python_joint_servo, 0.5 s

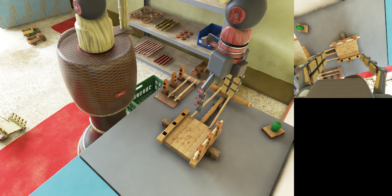R joints -9 22 14 92 0 53 12, 627 93 230, -1 -1 -100, -5 -100 1, 118. Torso joints 252. Base. Camera 856 -344 689, -56 43 -71, 61 79 0
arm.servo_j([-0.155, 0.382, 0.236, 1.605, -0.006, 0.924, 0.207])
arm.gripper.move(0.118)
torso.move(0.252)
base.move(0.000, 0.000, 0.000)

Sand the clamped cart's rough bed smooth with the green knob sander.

arm.servo_j([-0.295, 0.587, 0.212, 1.389, 0.000, 0.942, 0.411])
arm.gripper.move(0.064)
